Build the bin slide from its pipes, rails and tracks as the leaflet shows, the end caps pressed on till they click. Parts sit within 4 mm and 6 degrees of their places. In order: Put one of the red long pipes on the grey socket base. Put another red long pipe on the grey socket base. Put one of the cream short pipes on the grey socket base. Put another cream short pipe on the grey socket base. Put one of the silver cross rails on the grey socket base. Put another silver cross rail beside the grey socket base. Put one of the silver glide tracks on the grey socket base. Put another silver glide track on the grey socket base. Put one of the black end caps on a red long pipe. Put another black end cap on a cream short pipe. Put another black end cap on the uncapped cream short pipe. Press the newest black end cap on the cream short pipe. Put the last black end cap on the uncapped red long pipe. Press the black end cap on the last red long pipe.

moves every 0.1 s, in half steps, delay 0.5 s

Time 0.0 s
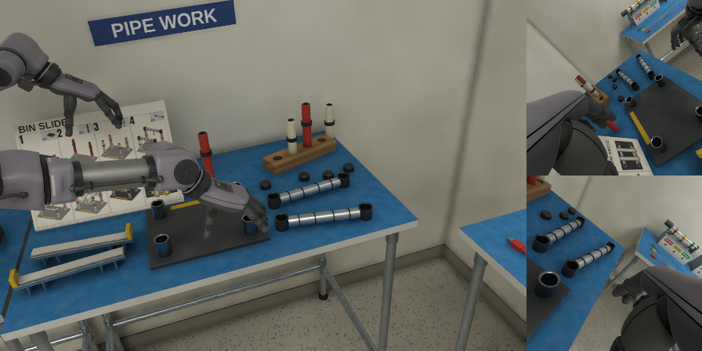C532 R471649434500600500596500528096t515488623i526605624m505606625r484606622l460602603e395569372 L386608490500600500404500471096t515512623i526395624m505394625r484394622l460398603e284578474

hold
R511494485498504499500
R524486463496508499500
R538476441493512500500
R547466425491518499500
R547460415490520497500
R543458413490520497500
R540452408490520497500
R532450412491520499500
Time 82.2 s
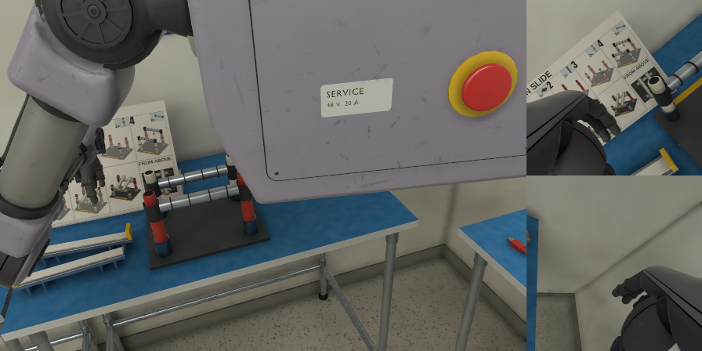C532 R576620500519598494546496589096t515488623i526605624m505606625r484606622l460602603e575594403 L385638459501600500520500402051t515486624i523420625m505420625r489460566l473462559e410585357

L497558500
L500532500499502502500
hold
L502502501
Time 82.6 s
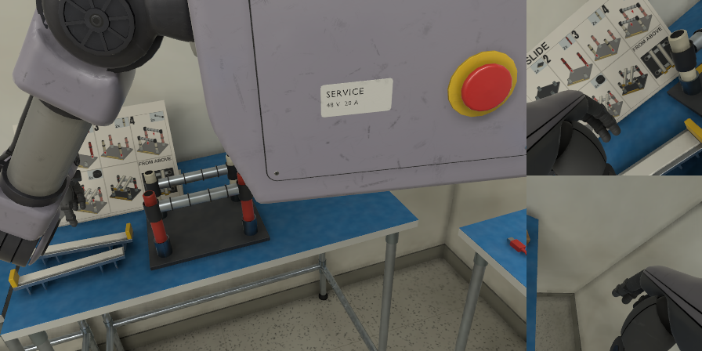C532 R576620500519598495546496589096t515488623i526605624m505606625r484606622l460602603e575594403 L372654459501600500519500402051t515486624i523420625m505420625r489460566l473462559e414586368

hold
L503504500t500498500i500502500m500501500
L502520501t500495500i500505500m500505500
L504540501t500495500
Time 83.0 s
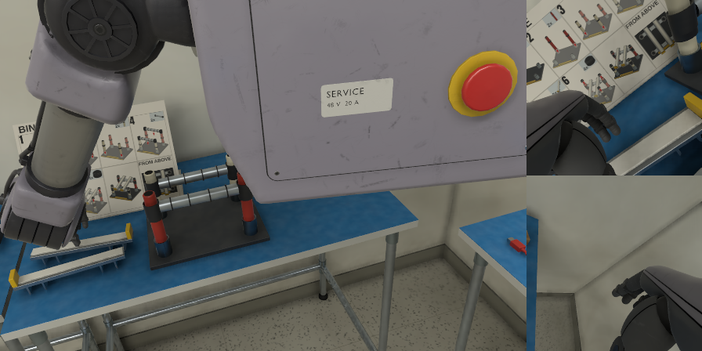C532 R576620500520598494546496589096t515488623i526605624m505606625r484606622l460602603e575594403 L370665459500600500518500402051t515486624i523420625m505420625r489460566l473462559e417587373

L504544501t500495500i500505500m500505500
L503534500t500496500i500505500m500505500
L500518500t500496500i500505500m500505500
L500508500t500496500i500505500m500505500
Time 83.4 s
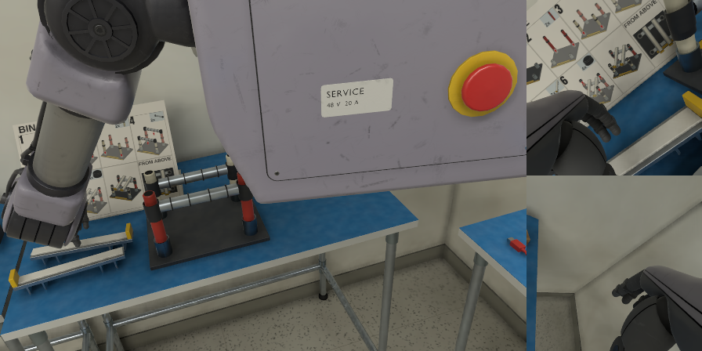C532 R576620500519598494546496589096t515488623i526605624m505606625r484606622l460602603e575594403 L371666459500600500518500402050t515486624i523421625m505420625r489460566l473462559e417587374

Lt500496500i500499500m500505500
Lt501500500i500501500m500499500
Lt501489498i500505499m500504499r500500499l500500499
L500500500t502479495i499511498m500509497r500500497l500500497
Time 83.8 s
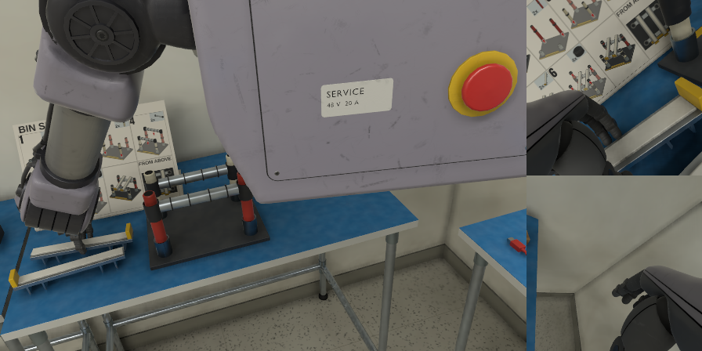C532 R576620500519598494546496589096t515488623i526605624m505606625r484606622l460602603e575594403 L372674459500600500518500402038t515480624i523427625m505427625r489460566l473462559e420587381

Lt502472491i499514496m500513495
Lr500500497
Lt502472491i499515496m500514495r500500497l500500498
Lt503473491l500500498
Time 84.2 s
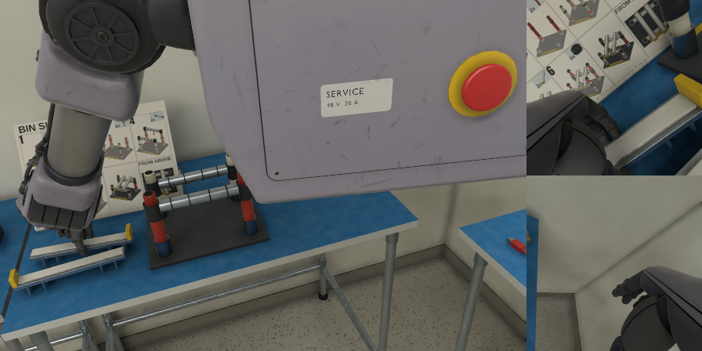C532 R576620500519598494546496589096t515488623i526605624m505606625r484606622l460602603e575594403 L371674459500600499518500402033t515478624i523430625m505429625r489460566l473462559e420587381

L500494500r500500497l500500498
L499470502r500499497l500499498
L502440501500498500500
L508412503500490500500r500499497l500499498
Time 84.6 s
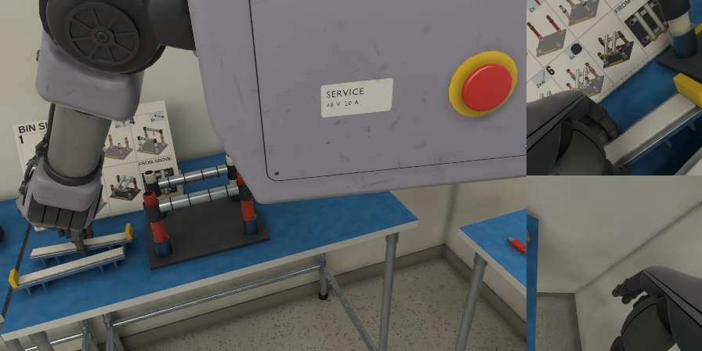C532 R576620500519598494546496589096t515488623i526605624m505606625r484606622l460602603e575594403 L371674459500600499518499402030t515476624i522431625m505430625r489460562l473462556e420587381

L520400507499482502500
L528400513496474502500
L537406517496466502500r500499499l500499498
L540422519496462502500
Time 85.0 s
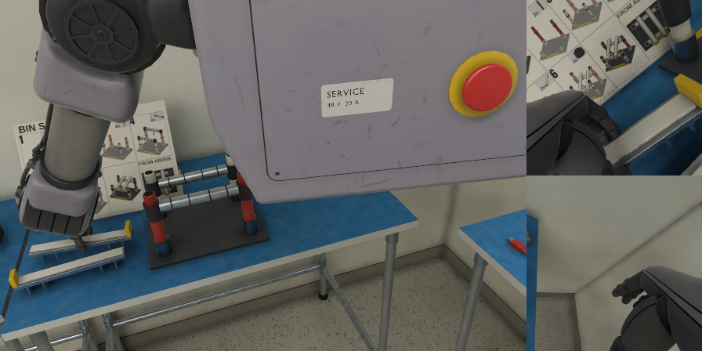C532 R576620500519598494546496589096t515488623i526605624m505606625r484606622l460602603e575594403 L372668459500600500519500402030t515476624i522431625m505430625r488459558l473461554e418588375

L542438518494462501500
L543442519496460502500
L540446519496462502500
L542446518494462501500
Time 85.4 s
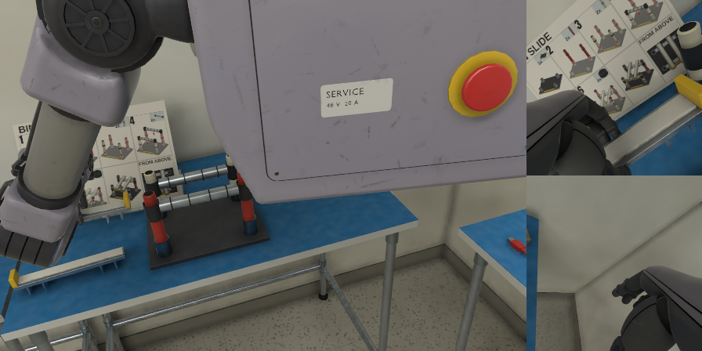C532 R576620500519598494546496589096t515488623i526605624m505606625r484606622l460602603e575594403 L377646461498600497537498407030t515476624i522431625m505430625r488458556l472461552e416589364

L540448519493462503500
L542452520493462503500
L545456520493462503500
L546462521493464503500
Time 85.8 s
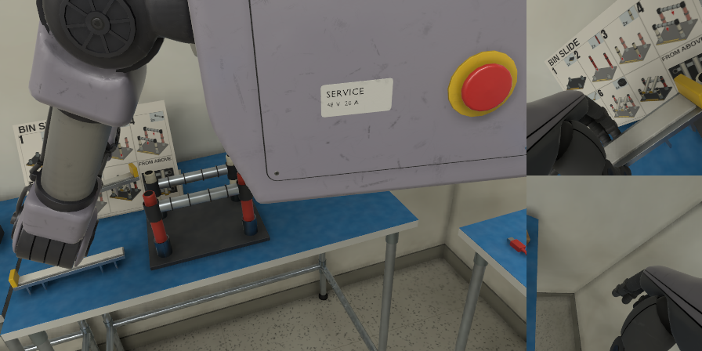C532 R576620500520598494546496589096t515488623i526605624m505606625r484606622l460602603e575594403 L386634464498600494562497422030t515476624i522431625m505430625r488457556l472460551e424593369

L550468524493462503500
L551478522493462503500
L552484523493462503500
L555494523494462501500
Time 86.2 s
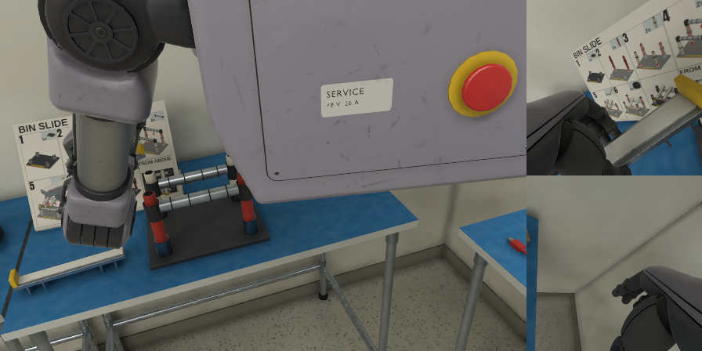C532 R576620500520598494546496589096t515488623i526605624m505606625r484606622l460602603e575594403 L395623468498599489582495443030t515476624i522430625m505430625r488457556l472460551e435595382

L555500523496462502500
L555508523495464504500
L558516525495464504500
L558520525493462503500
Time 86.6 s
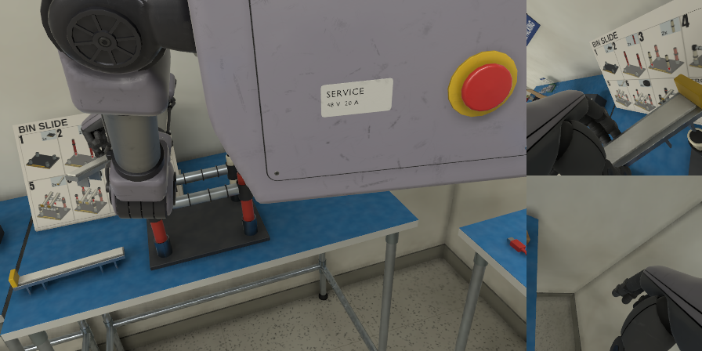C532 R576620500520598494546496589096t515488623i526605624m505606625r484606622l460602603e575594403 L405618472500599485595495469030t515476624i522430625m505430625r488457556l472460551e449592395

L560526523493462503500
L558540519496464502500
L552556510496468502500
L536560501497480500500
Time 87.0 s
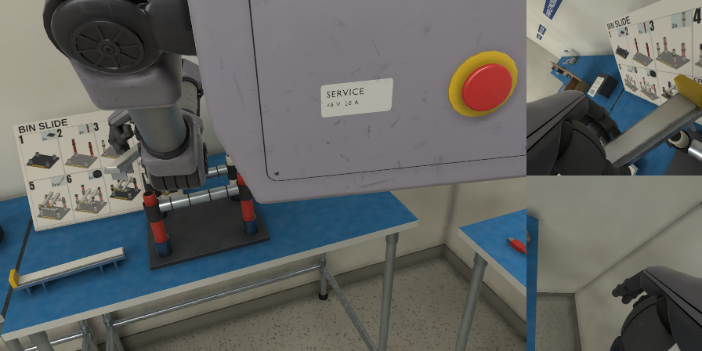C532 R576620500520598494546496589096t515488623i526605624m505606625r484606622l460602603e575594403 L418620477502598482600497496030t515476624i522430625m505430625r488457556l472460551e460587406

L518552496500490500500
L506532495
hold
hold
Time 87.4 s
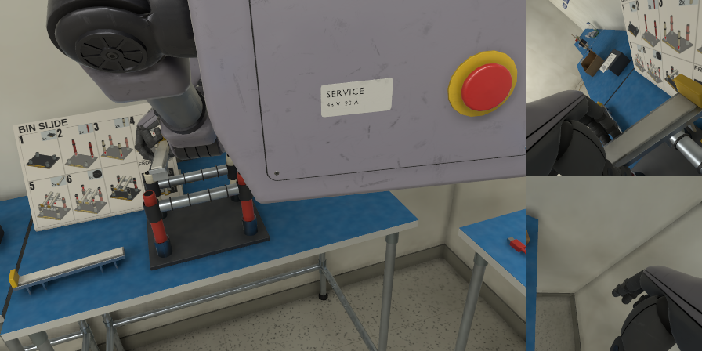C532 R576620500520598494546496589096t515488623i526605624m505606625r484606622l460602603e575594403 L430628480506598479597499523030t515476624i522430625m505430625r488457556l472460551e467578416

hold
L497504500
L496506502502500501500
L499508502
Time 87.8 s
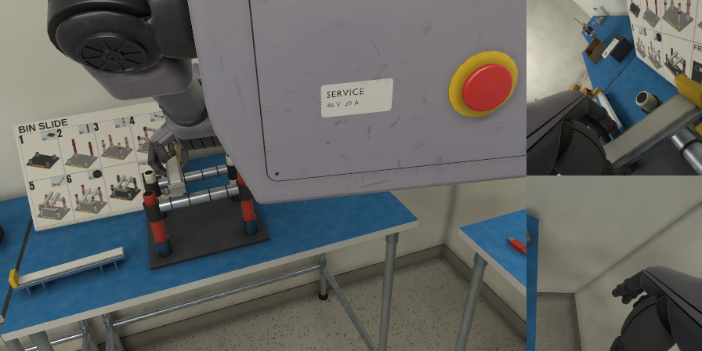C532 R576620500519598494546496589096t515488623i526605624m505606625r484606622l460602603e575594403 L433636479507598479596499527030t515476624i522430625m505430625r488457556l472460551e468578416

L501510498
L502514497
L501516496
L501518496
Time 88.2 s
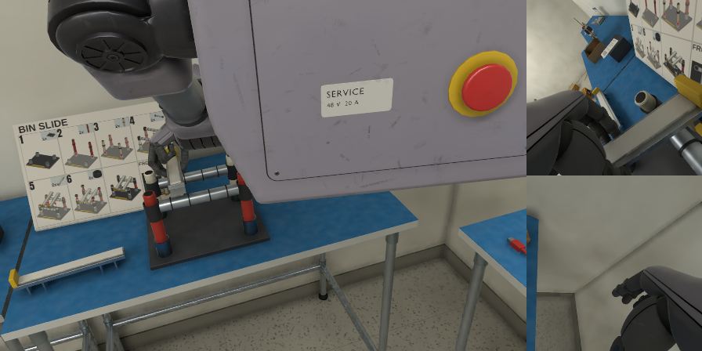C532 R576620500519598494546496589096t515488623i526605624m505606625r484606622l460602603e575594403 L432636480506598480596499527030t515476624i522430625m505430625r488457556l472460551e468577417

L501520496
L501522496
L501524496
L501516496
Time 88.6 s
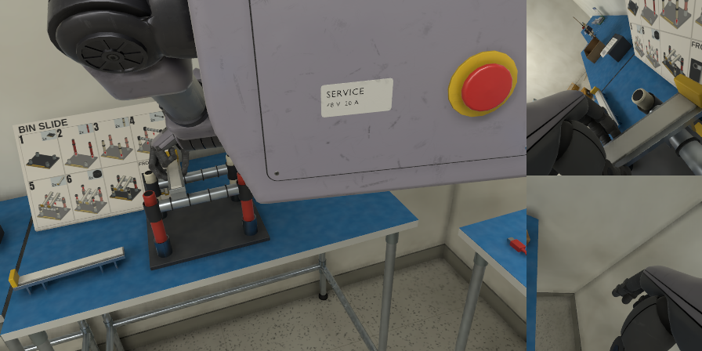C532 R576620500519598494546496589096t515488623i526605624m505606625r484606622l460602603e575594403 L432639479506598480596499527030t515476624i522430625m505430625r488457556l472460551e468578416

hold
L501504498
hold
Lt503479494i499511497m500511496
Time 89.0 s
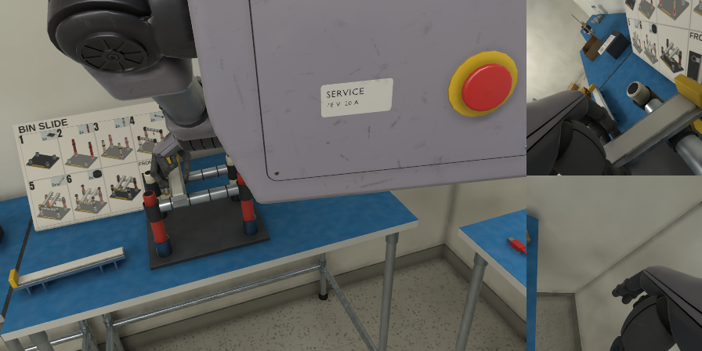C532 R576620500519598494546496589096t515488623i526605624m505606625r484606622l460602603e575594403 L433644478506598480596500527030t515476624i522431625m505430625r488457556l472460551e468578416

L501502498t501493499i500504499m500504499
L500500500t500501500i500499500m500499500
hold
L500496500i500499500m500499500
L499474504t500500499i500499500m500499500
L493450510500502500500t500502500i500497500m500497500
L475442507503512500500t500507500i501493500m500493500r500501503l500501502
L455450497504522498500t500509500i501492500m500492500r500502506l500501504
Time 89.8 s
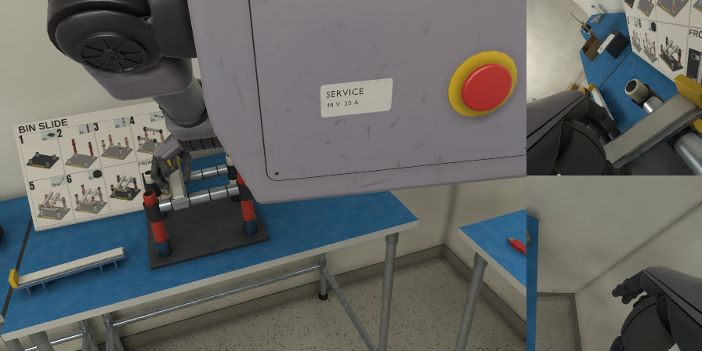C532 R576620500519598494546496589096t515488623i526605624m505606625r484606622l460602603e575594403 L432644478506598480596500527033t515478624i523429625m505429625r488457556l472460551e468578416

L445478485504530498500t500506500r500502508l500501505
L436502479504536498500i500498500m500498500l500501505
L437518474504538498500r500500504l500501504
L438520473506538499500l500501504
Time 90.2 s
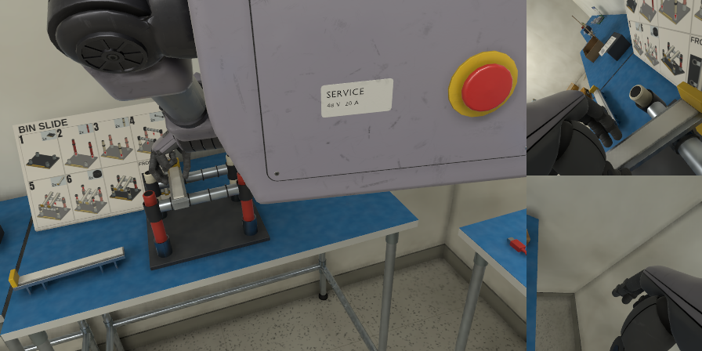C532 R576620500519598494546496589096t515488623i526605624m505606625r484606622l460602603e575594403 L431637480506598481597499525037t515479624i523427625m505427625r488457556l472460551e467580415

L437520474506536499500r500500502
L436522473505538496500
L436522473505538496500
L438522473507536497500
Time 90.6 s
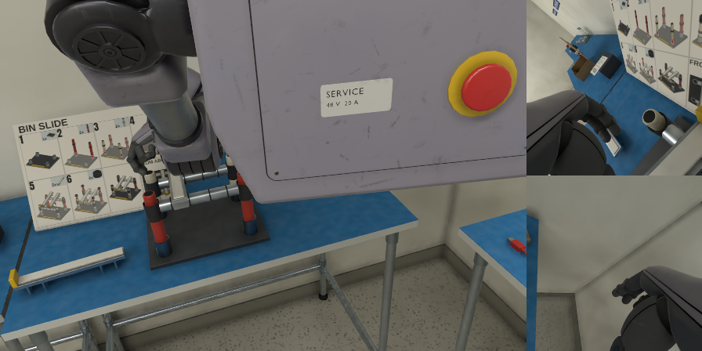C532 R576620500519598494546496589096t515488623i526605624m505606625r484606622l460602603e575594403 L419634476503598483600497502051t514486624i523420625m505420625r489460564l473462556e460589404

L438522473507536497500
L439520471506536499500
L442520468506536499500
L447522461507536497500
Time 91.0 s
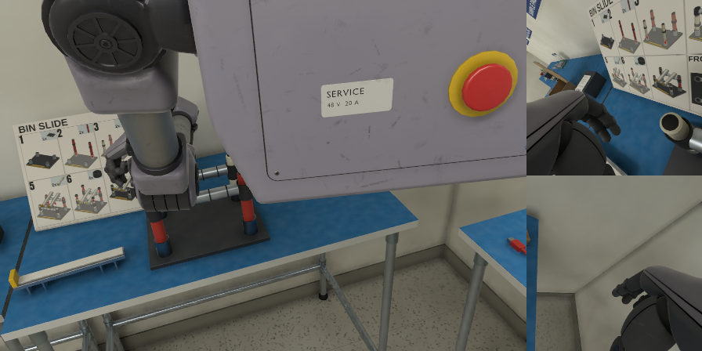C532 R576620500519598494546496589096t515488623i526605624m505606625r484606622l460602603e575594403 L405638471501599485596495474051t514486624i523420625m505420625r489460566l473462560e450595391

L448522455505538496500
L451522452505538496500
L456520451507536497500
L459520448507536497500
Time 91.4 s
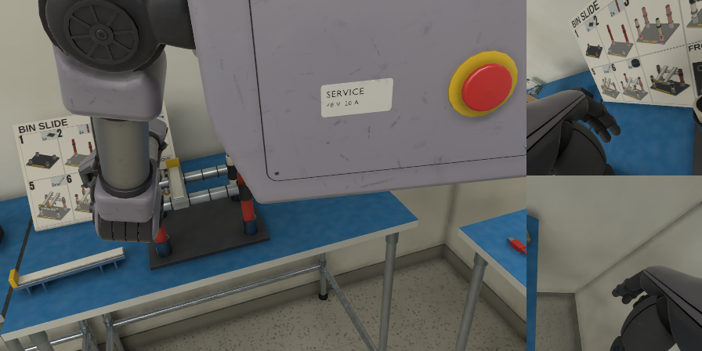C532 R576620500519598494546496589096t515488623i526605624m505606625r484606622l460602603e575594403 L392643465499599489586496449051t514486624i523420625m505420625r489460566l473462560e437597377

L461522442505538496500
L462524443505536496500
L464540444505534496500
L469558451505530496500
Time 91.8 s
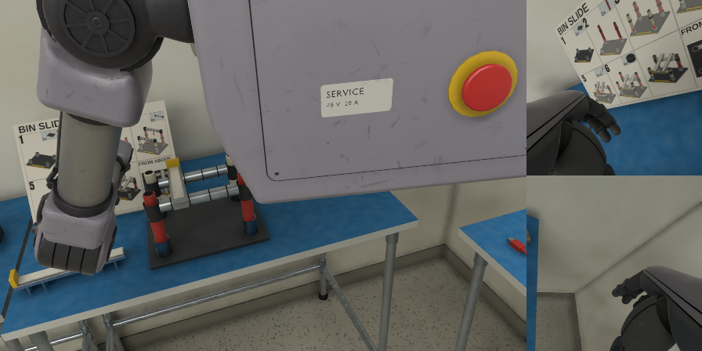C532 R576620500519598494546496589096t515488623i526605624m505606625r484606622l460602603e575594403 L381648456498600494568496427051t514486624i523420625m505420625r489460566l473462560e423594361

L481562469504520498500
L491552486
L500530497
L501512498500500500500
